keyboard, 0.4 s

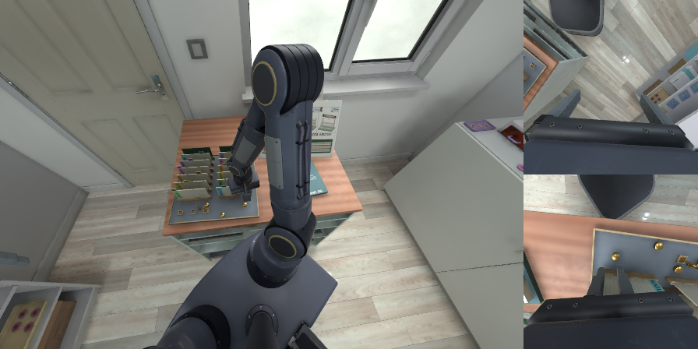R -66 659 342, 0 100 0, -95 0 -30, 22. L -607 455 18, 0 100 0, -69 0 -72, 110. Base. Head -46 56. Camera 756, 0 83 56, 100 0 0

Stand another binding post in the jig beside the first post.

R> a87 r3 s17 e5
